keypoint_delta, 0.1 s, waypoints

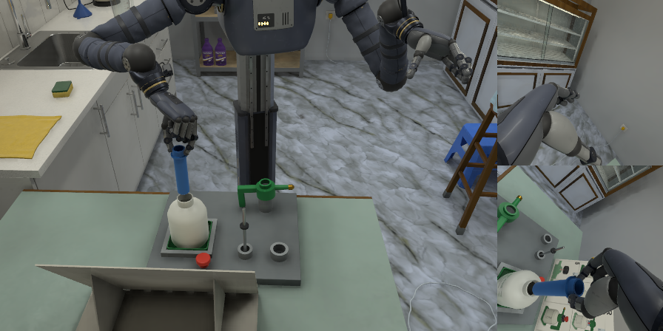R -176 572 850, -12 94 -33, 94 0 -33, 14, tips 16 27 124, 15 67 125, 7 45 62, -10 43 56, -22 42 51. L 420 419 910, -17 52 -84, -96 12 27, 96, tips 15 12 123, 21 -106 124, 4 -106 125, -13 -107 122, -28 -104 102. Base. Camera 899, -1 59 81, 100 2 0

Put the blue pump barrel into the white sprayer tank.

R500527499515500495489500504t501516495i503485496m500499501r500499500l501499501 L500500501 B501500500
